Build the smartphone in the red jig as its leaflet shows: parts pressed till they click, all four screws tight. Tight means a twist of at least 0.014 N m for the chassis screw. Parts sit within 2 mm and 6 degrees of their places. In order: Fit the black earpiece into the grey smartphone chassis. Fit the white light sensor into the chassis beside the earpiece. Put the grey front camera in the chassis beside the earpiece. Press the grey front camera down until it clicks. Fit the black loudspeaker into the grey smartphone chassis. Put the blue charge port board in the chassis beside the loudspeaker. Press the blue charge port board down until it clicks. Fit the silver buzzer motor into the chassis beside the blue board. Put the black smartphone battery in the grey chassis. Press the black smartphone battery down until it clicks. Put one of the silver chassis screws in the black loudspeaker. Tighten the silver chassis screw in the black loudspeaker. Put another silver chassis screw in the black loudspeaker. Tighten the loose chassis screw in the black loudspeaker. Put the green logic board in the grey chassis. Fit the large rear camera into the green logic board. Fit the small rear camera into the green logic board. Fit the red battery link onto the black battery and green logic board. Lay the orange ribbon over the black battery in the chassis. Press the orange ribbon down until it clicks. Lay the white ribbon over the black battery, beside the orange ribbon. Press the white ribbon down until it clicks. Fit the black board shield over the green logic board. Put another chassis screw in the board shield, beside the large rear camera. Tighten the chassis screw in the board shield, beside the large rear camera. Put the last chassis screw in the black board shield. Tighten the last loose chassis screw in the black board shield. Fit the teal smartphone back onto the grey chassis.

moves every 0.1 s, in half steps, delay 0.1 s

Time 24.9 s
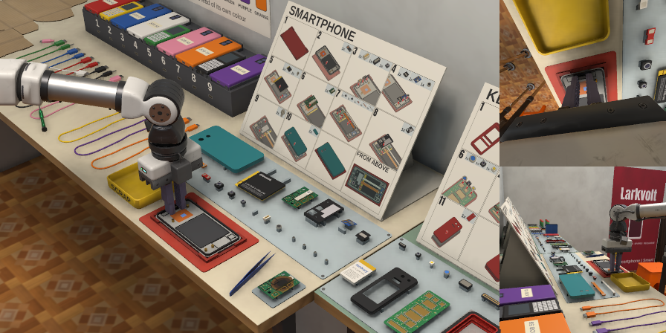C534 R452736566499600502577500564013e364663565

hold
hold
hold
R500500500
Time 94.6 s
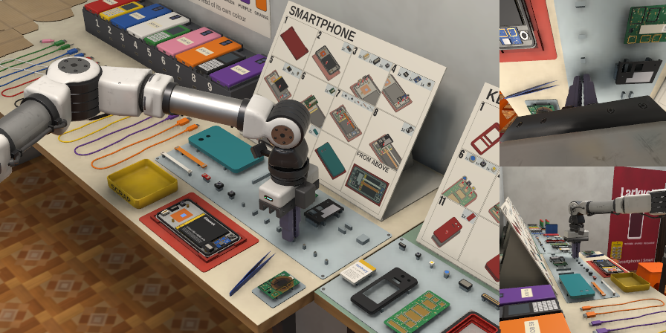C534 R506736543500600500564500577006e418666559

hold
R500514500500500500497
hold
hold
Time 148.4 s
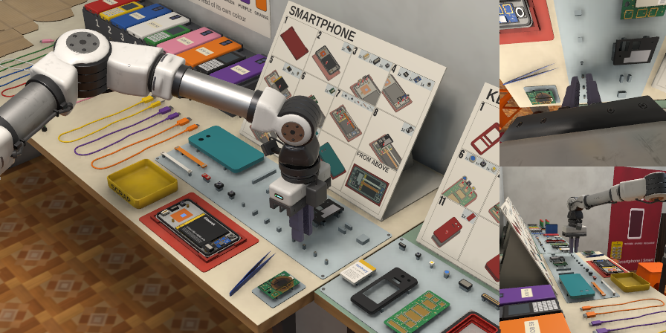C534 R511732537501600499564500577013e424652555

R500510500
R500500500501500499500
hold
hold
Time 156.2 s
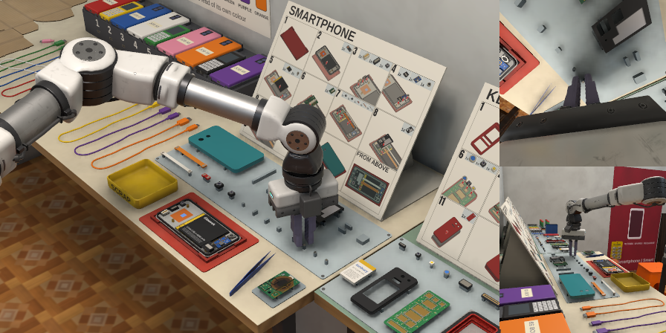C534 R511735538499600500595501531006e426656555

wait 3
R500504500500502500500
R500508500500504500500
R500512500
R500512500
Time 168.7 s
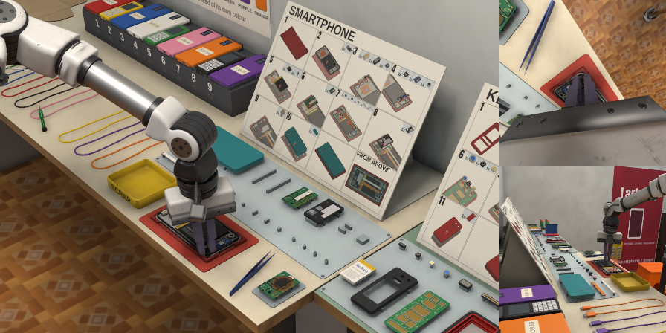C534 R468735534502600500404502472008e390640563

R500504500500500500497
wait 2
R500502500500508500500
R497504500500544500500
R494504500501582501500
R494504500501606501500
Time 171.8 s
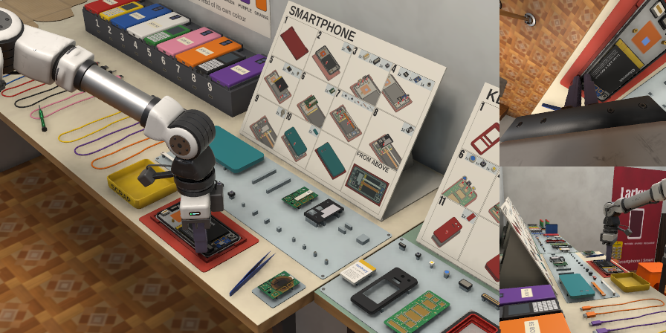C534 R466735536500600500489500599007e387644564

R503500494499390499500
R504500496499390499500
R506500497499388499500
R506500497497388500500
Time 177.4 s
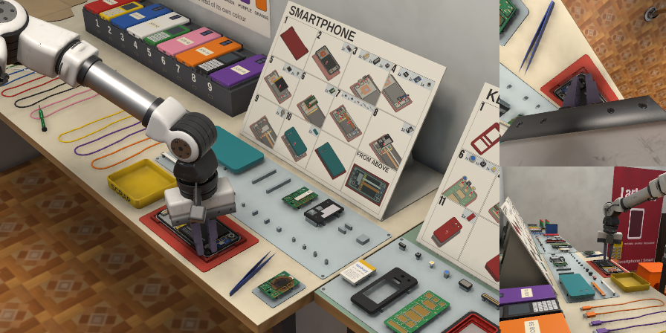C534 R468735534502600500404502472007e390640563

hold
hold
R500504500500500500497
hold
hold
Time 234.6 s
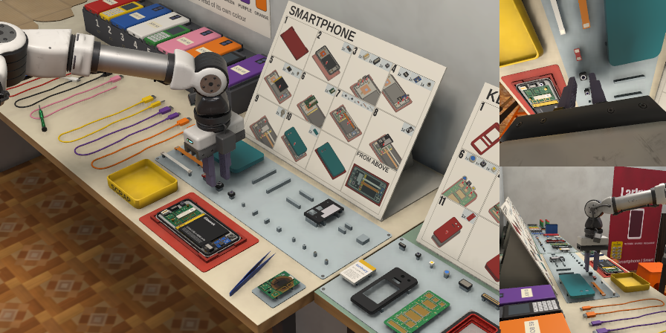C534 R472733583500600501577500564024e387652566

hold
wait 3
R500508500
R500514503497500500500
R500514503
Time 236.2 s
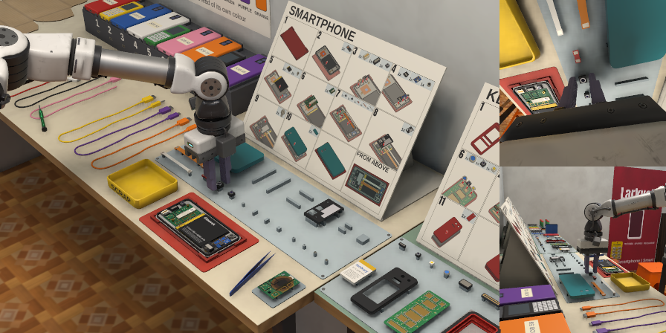C534 R472735584500600500577500564015e387653566

hold
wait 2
R500486500
R497472494
R478466474
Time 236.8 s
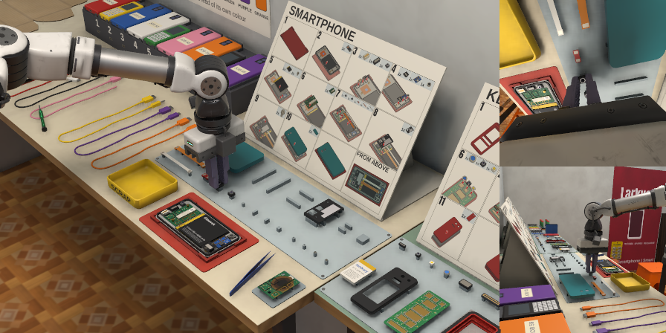C534 R472732583500600500577500564012e386652566

R451472450
R430484431
R423494422
R424504420
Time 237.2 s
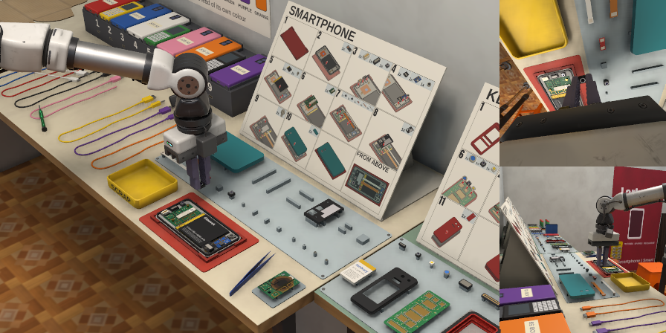C534 R462729573500600501577499564012e377647565

R430510428
R452520451
R478526477
R495522493
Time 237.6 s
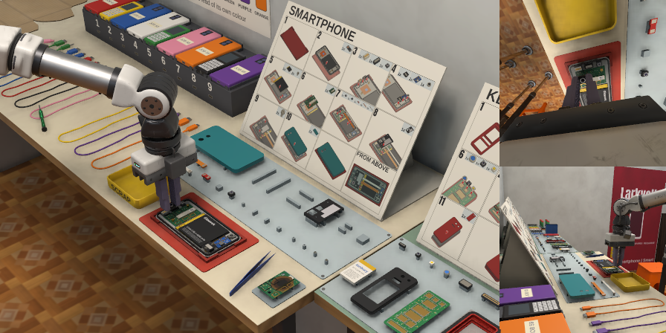C534 R450731561500600500577500564012e365644563

hold
hold
hold
hold
hold
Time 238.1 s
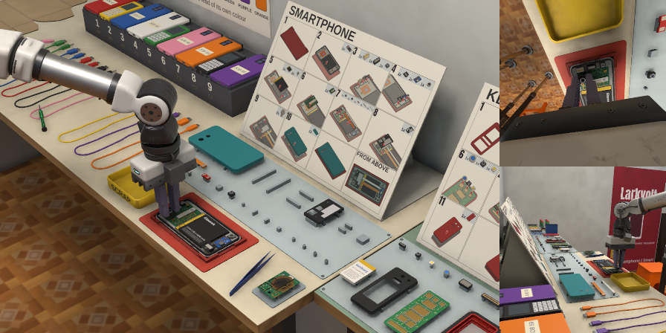C534 R450733561500600500577500564012e365645563

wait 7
R499500501501502501500
R499506501
R499514501
R500520500
R500518500
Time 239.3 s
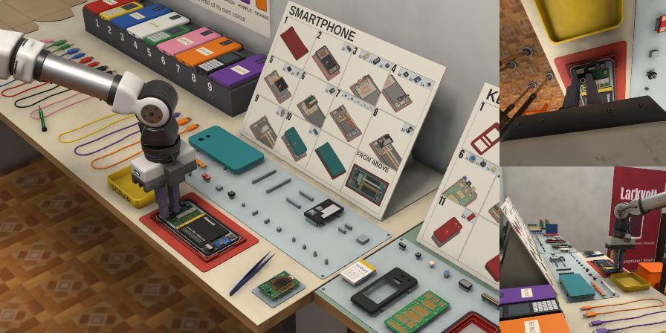C534 R450734561499600501577500563012e365645563

R500514500
hold
R499514501
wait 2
R499508501500500500510
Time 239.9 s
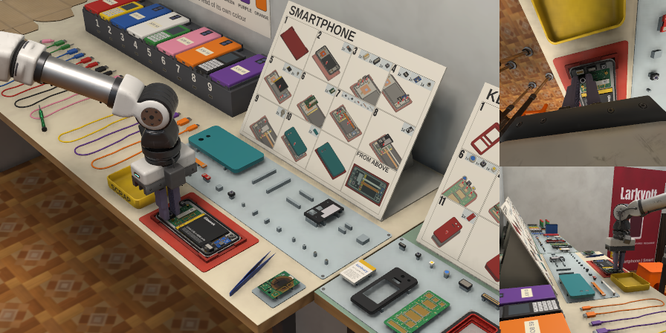C534 R450735561500600501577500563012e366646563

R499502501500500500505
R499500501
hold
hold
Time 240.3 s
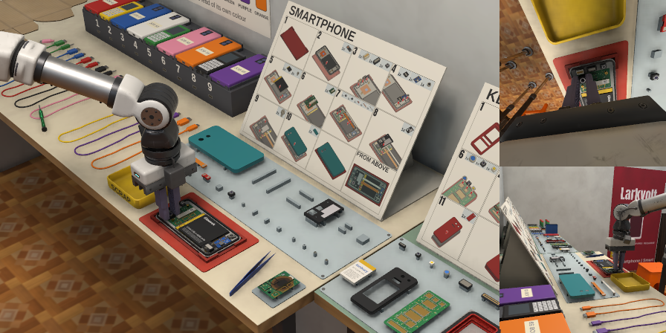C534 R450735561500600501577500563017e365646563

hold
R501496499
R501492499
R500482500
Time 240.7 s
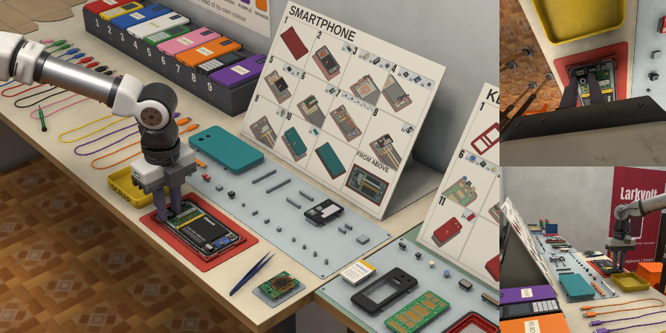C534 R450735561500600501577500563017e365646563

R499476501
R500480500
hold
hold
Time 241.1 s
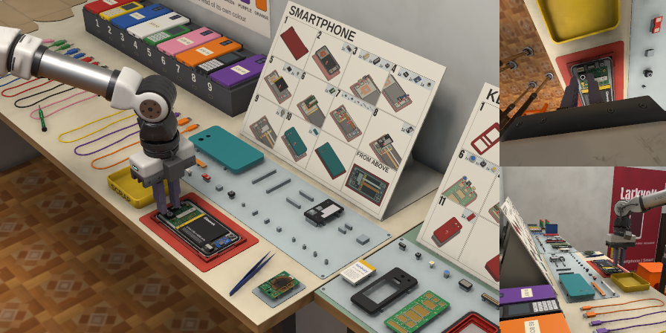C534 R450731561500600501577500563017e365643563

hold
hold
R507496504500510500503
R516490509500524500500
R535490521500554500500
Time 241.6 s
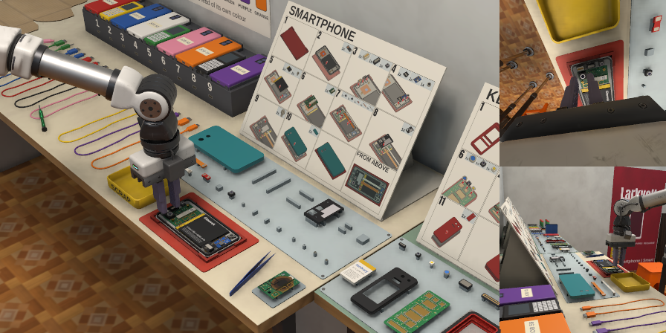C534 R450731561500600501579500562017e365643563

R552496529500580500500
R563500535501598501500
R567500536501604501500
R568498538501608501500
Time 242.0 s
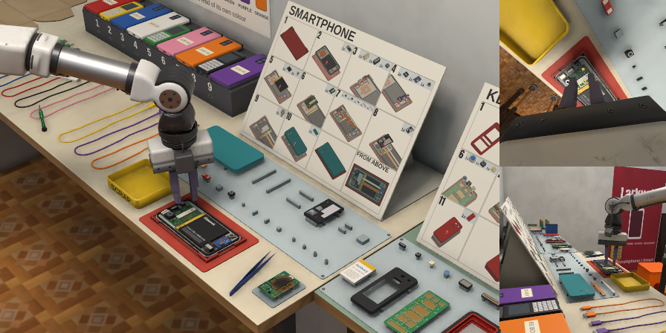C534 R461730567500600501600500509020e376648565

R570498539501608501500
R567500536501604501500
R560504533501594501500
R542512522501564499500
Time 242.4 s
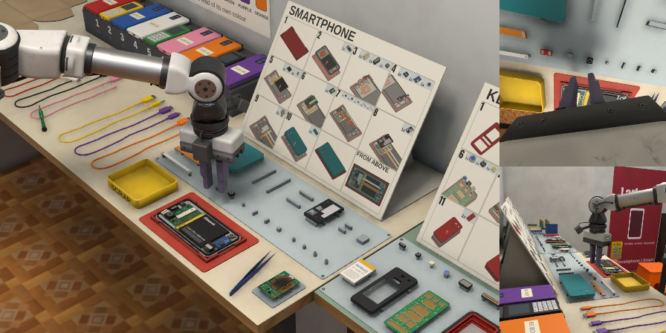C534 R473729574499600501585501447020e385652566

R523520513501534499500
R507516504501514499500
R501508501
hold
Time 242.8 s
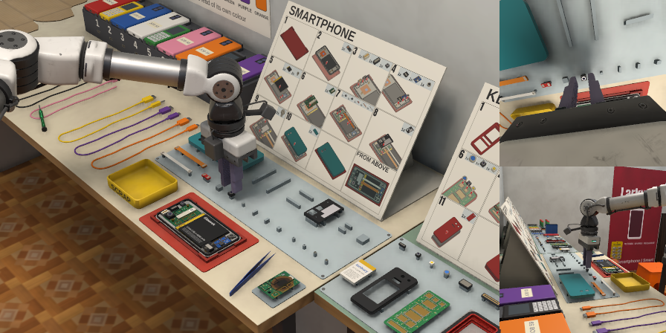C534 R479732577500600501564501423020e391655566

hold
hold
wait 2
R500508497499500501500
R500516497497500503500
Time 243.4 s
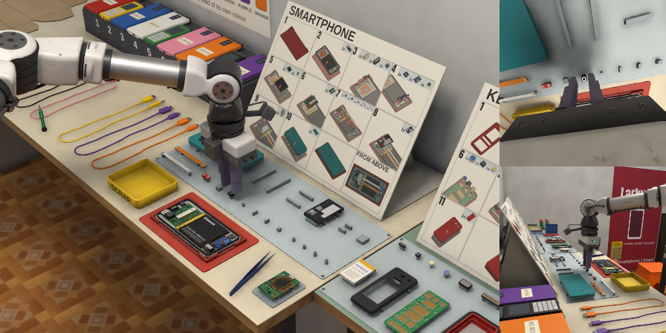C534 R479732577500600502564501423020e391656566

R501516499
R501508501
hold
hold
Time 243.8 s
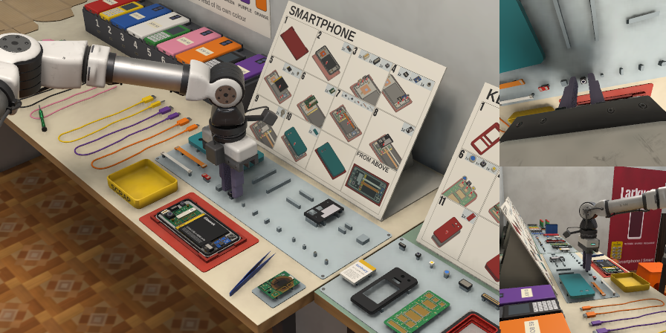C534 R479735577499600500564501423020e392657566

R500502500499500499479
hold
hold
hold
hold
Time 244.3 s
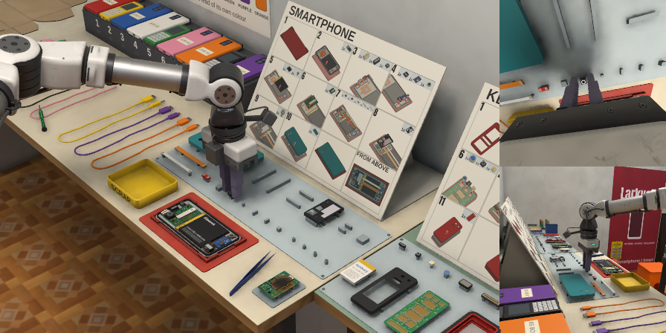C534 R479735577500600500564500423011e392657566

hold
hold
R500486497
R496474496
R474466487
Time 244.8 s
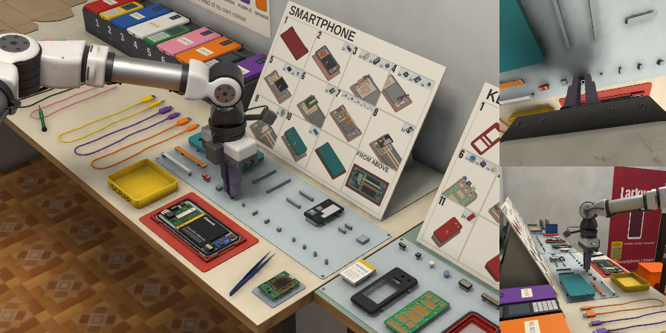C534 R479734577500600500564500423009e392657566

R448468477
R423480463
R411494455
R411506455
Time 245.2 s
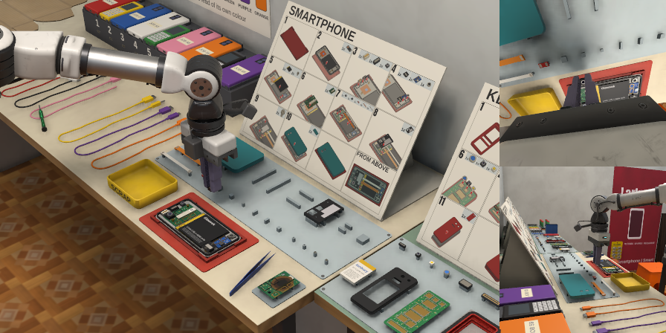C534 R468729571500600500564500423009e382652566

R420512460
R448520474
R478526488
R497520497
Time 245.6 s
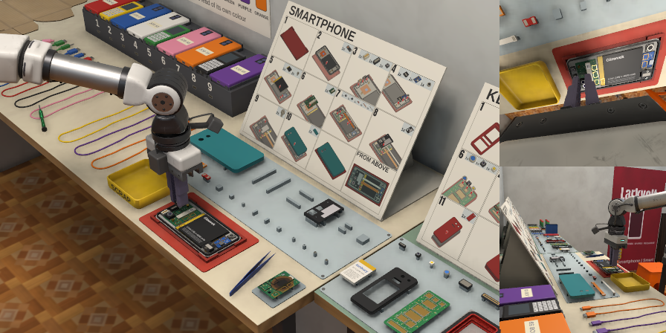C534 R454731564500600500564500423009e367650564

hold
hold
hold
hold
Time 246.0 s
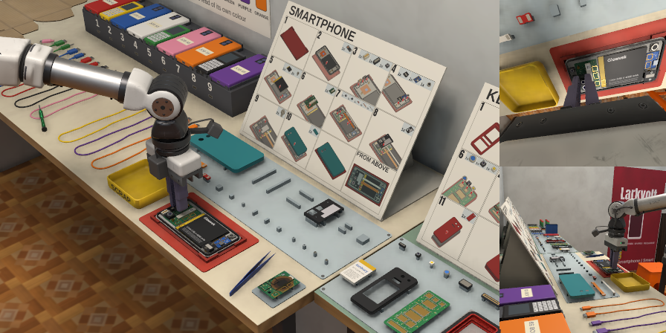C534 R454733564500600500564500423009e367651565

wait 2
R500502500
R501504501
R501510501
R501514501
R500518500
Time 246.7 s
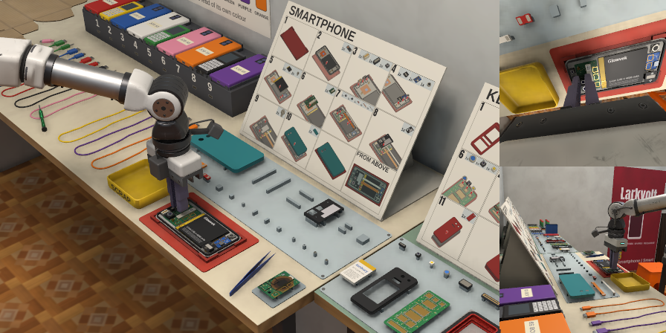C534 R455734565500600500564500423009e368652565

R500518500
hold
hold
hold
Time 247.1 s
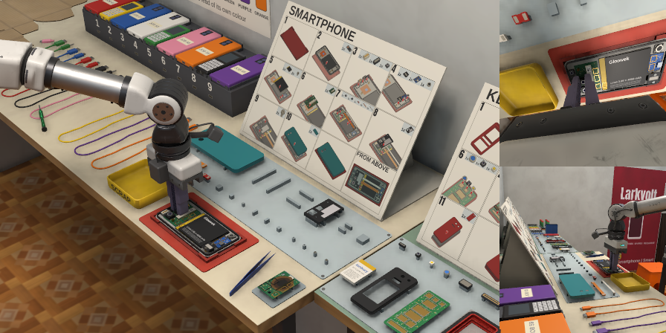C534 R454735564500600500564500423009e368653565

R501508501500500500510
R501502501500500500505
hold
R501500501
hold
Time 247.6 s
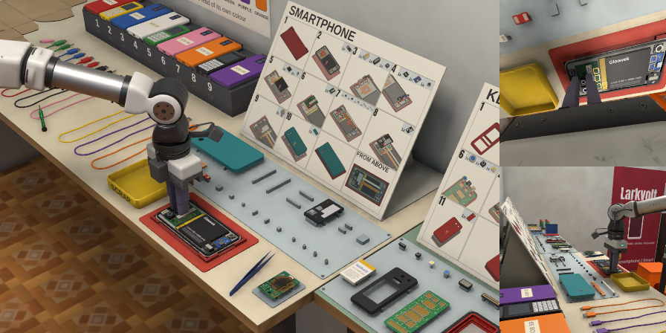C534 R454735565500600500564500423019e368653565

hold
R500498500
R500494500
R500484500
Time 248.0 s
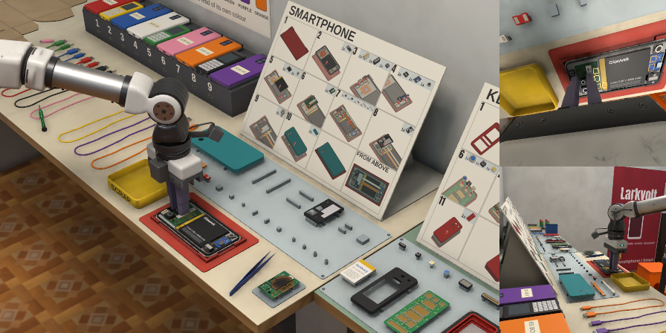C534 R455735565500600500564500423014e368653565

R500476500
R500480500
hold
hold
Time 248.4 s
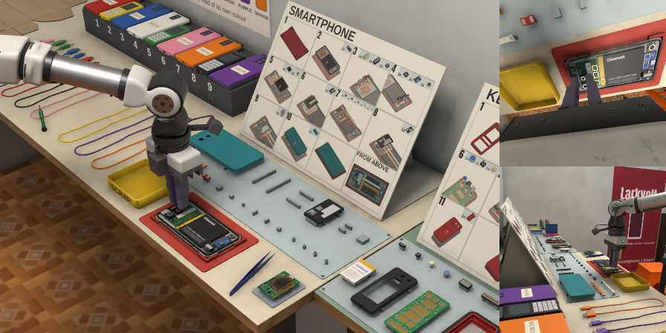C534 R455731565500600500564500423014e367651564

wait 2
R502492507500488500504
R505486515500474500500
R513488533500446500500
R521496549499420499500
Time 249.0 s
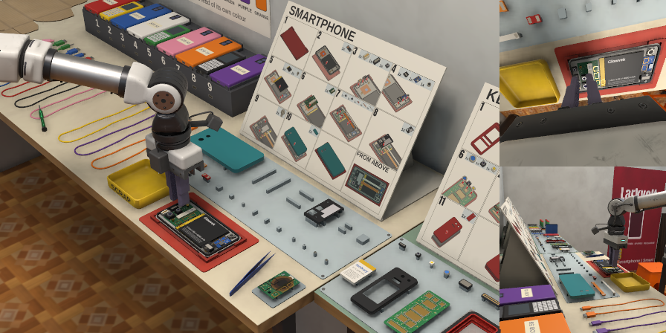C534 R455730566500600500570500429014e367650564

R524500560499402499500
R526500567499394499500
R526498567500392500500
R527500565500390500500
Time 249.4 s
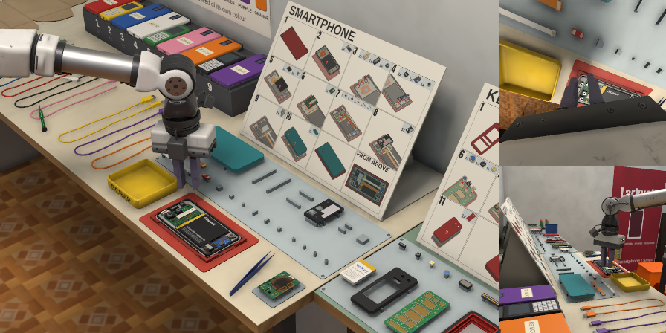C534 R460729577501600499599499483018e372650565

R527502562500396500500
R524506557499406499500
R515516540500436497500
R508524521501466499500
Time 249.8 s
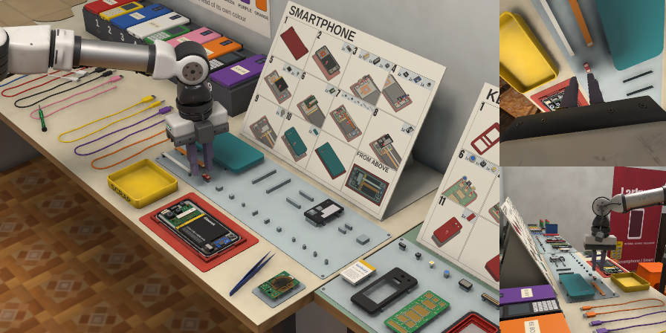C534 R465730589501600499585500552018e380651566

R502520507
hold
R500502500500500500500
hold
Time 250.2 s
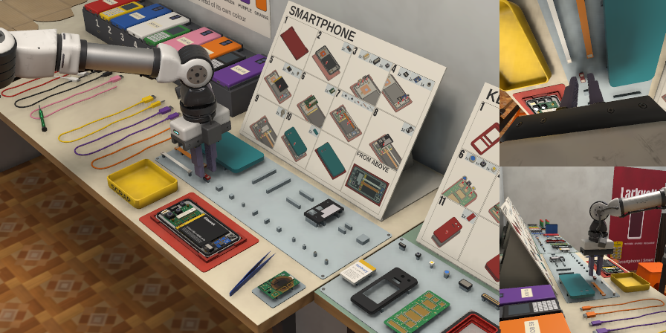C534 R466733592502600499577499564018e381653566

hold
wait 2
R500508500501502501500
R500516497503502503500
R500514497
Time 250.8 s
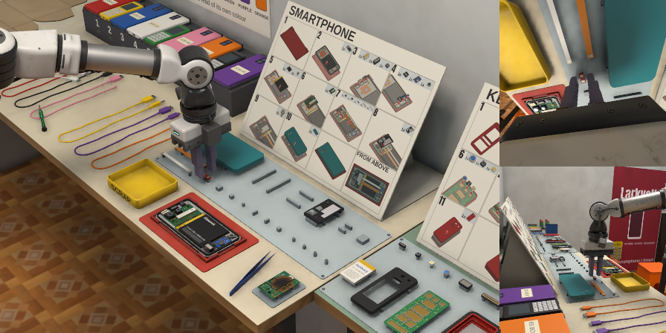C534 R466734592501600500577499564018e382653566

hold
R499502501
hold
R500502500
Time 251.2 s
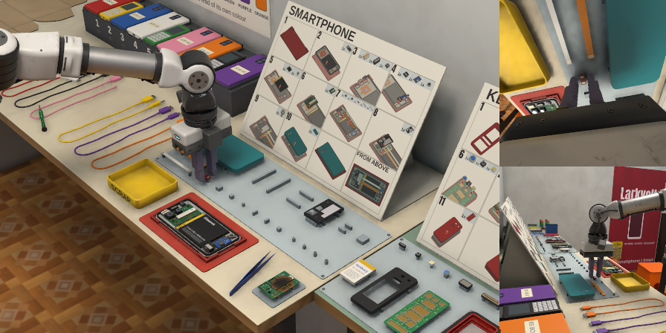C534 R466736592500600500577500564018e382654566

hold
hold
R500498500499500501481
hold
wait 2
